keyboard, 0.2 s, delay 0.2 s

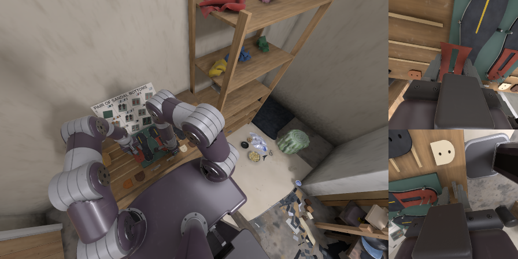R -128 826 310, 1 100 0, 57 0 -82, 22. L -382 815 318, 0 100 -1, 82 0 57, 56. Base. Camera 908, 1 86 51, 100 -1 0

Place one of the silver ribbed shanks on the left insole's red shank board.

R> d1 f14 s1 L> d14 w10 x10
